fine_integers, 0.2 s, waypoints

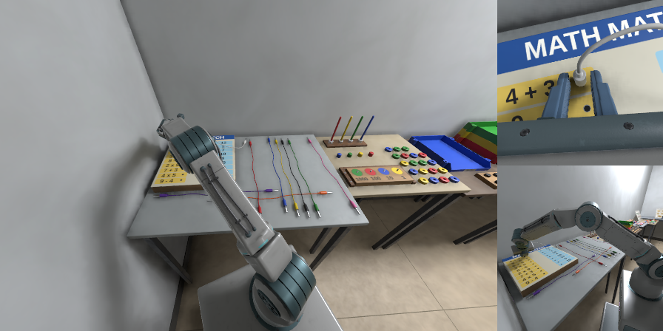R 817 113 65, 59 -32 -74, -47 -89 1, 23. Base. Head -23 43. Camera 0 117 587, 67 -29 -68, -39 -92 0
81666,11298,6499,26928,-6598,10380,2255,0,0,0,-4057,7494

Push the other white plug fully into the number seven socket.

80757,11706,7682,26929,-6596,10383,2255,2,0,-4,-4056,7495
